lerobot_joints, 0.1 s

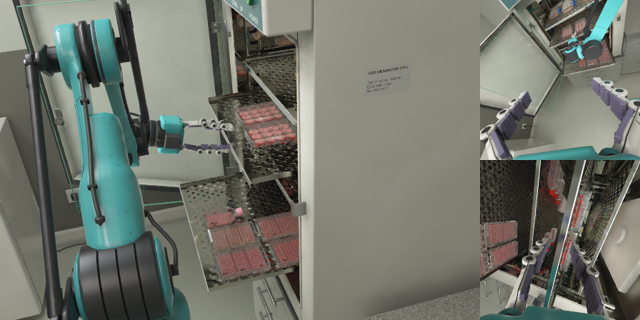R joints 0 52 145 -75 90 0, 598 -426 269, -1 -96 -26, 0 -26 96, 46. L joints 15 6 109 58 82 73, 556 99 500, 36 -78 -52, -92 -22 -31, 116. Torso joints 384. Camera -443 -240 815, 85 -18 -50, -25 -97 -7
{"right_j1.pos": 0.2, "right_j2.pos": 52.0, "right_j3.pos": 145.1, "right_j4.pos": -74.8, "right_j5.pos": 90.1, "right_j6.pos": 0.2, "right_grip.pos": 40, "left_j1.pos": 15.4, "left_j2.pos": 6.1, "left_j3.pos": 108.8, "left_j4.pos": 58.5, "left_j5.pos": 81.9, "left_j6.pos": 73.3, "left_grip.pos": 100, "t1.pos": 383.7}

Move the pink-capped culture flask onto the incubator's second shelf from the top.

{"right_j1.pos": -1.8, "right_j2.pos": 50.8, "right_j3.pos": 142.1, "right_j4.pos": -72.2, "right_j5.pos": 94.0, "right_j6.pos": 6.3, "right_grip.pos": 44, "left_j1.pos": 15.5, "left_j2.pos": 6.1, "left_j3.pos": 108.8, "left_j4.pos": 58.5, "left_j5.pos": 81.9, "left_j6.pos": 73.3, "left_grip.pos": 100, "t1.pos": 383.7}
